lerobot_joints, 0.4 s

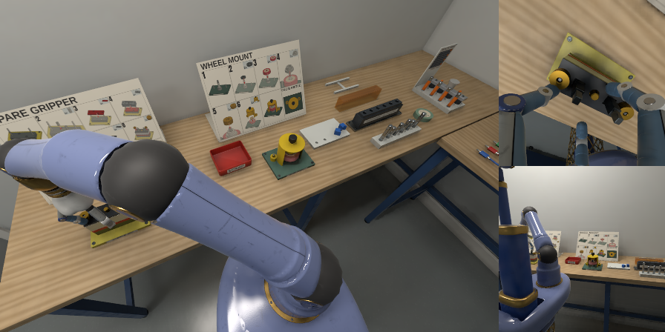R joints -63 40 -7 74 6 67 134, 348 473 101, -1 1 -100, 19 -98 -1, 73, tips 0 -43 146, 40 23 147, -39 22 146. Torso joints 531. Base. Head -14 54. Camera 10 131 666, 57 -14 -81, -24 -97 0
{"j1.pos": -63.0, "j2.pos": 40.0, "j3.pos": -7.4, "j4.pos": 73.7, "j5.pos": 5.7, "j6.pos": 66.7, "j7.pos": 134.1, "grip.pos": 51, "thumb_x.pos": 0.0, "thumb_y.pos": -43.1, "thumb_z.pos": 146.3, "index_x.pos": 39.7, "index_y.pos": 22.7, "index_z.pos": 146.7, "middle_x.pos": -38.7, "middle_y.pos": 22.3, "middle_z.pos": 146.4, "t1.pos": 531.5, "forward.pos": 0.0, "left.pos": 0.0, "turn_left.pos": 0.0, "pan.pos": -14.1, "tilt.pos": 54.0}

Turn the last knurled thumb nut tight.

{"j1.pos": -60.1, "j2.pos": 43.6, "j3.pos": -7.5, "j4.pos": 67.2, "j5.pos": 6.0, "j6.pos": 69.8, "j7.pos": 131.6, "grip.pos": 52, "thumb_x.pos": 0.0, "thumb_y.pos": -45.5, "thumb_z.pos": 146.3, "index_x.pos": 39.4, "index_y.pos": 22.5, "index_z.pos": 146.6, "middle_x.pos": -38.5, "middle_y.pos": 22.8, "middle_z.pos": 146.4, "t1.pos": 531.4, "forward.pos": -0.1, "left.pos": 0.1, "turn_left.pos": 0.1, "pan.pos": -14.0, "tilt.pos": 54.0}
